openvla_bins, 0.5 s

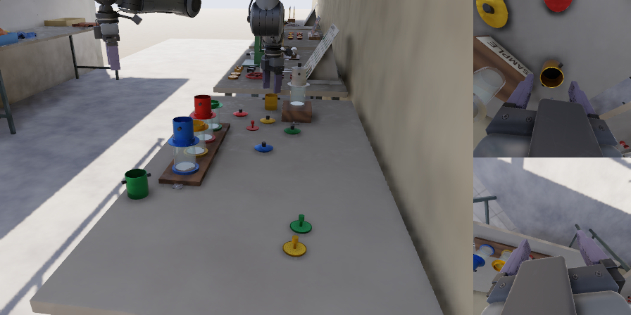R -393 -302 1232, 0 91 41, -36 -38 85, 94. L 142 -283 1559, 0 91 41, -46 -36 81, 72. Base. Camera 469, 0 -91 -41

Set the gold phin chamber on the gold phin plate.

128 128 128 128 128 128 255 128 151 137 128 128 128 195 128 128 128
